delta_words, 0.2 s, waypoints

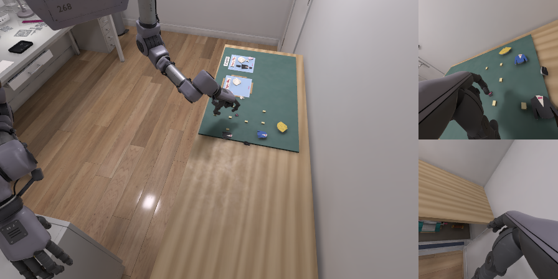R -360 614 141, 0 100 0, 65 0 -76, 96, tips 15 -12 123, 26 105 124, 5 106 125, -16 106 122, -40 102 103. L 99 767 758, 0 100 0, -91 0 -42, 35, tips 15 -12 113, 24 -80 114, 5 -43 74, -11 -40 66, -27 -37 59. Base. Camera 1654, 2 79 61, 100 -3 0

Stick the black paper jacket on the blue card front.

R right 0 L right 2 down 5 near 26 cw 6 open 1t500500500i500500501m500500500r500500500l500500500 B500500500
